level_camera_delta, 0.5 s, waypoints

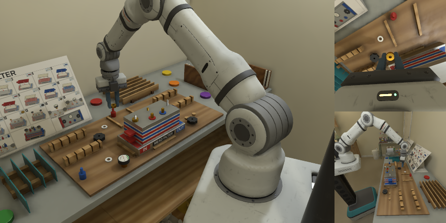R -211 571 1031, 0 100 0, 91 0 42, 21. Base. Camera 703, 1 50 86, 100 -1 0

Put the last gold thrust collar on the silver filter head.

R687455510500532500479
